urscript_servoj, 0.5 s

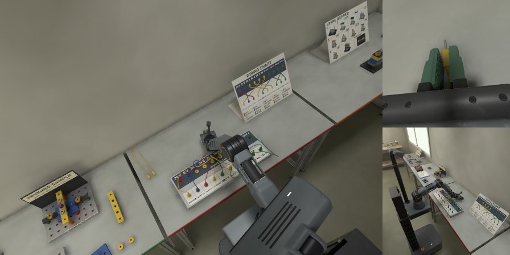R joints 4 66 82 -151 28 -18, 720 -85 23, 80 -28 -53, -32 -95 1, 12. Torso joints 581. Base. Camera -36 319 1287, 55 -22 -81, -54 -83 -13
servoj([0.0638, 1.1592, 1.4248, -2.6432, 0.4951, -0.3137])
rq_move(223)
set_torso([0.581])
set_base([0.000, 0.000, 0.0000])

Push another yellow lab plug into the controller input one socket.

servoj([0.0384, 0.9531, 1.5337, -2.4374, 0.4405, -0.5041])
rq_move(255)
set_base([0.000, 0.000, -0.0001])
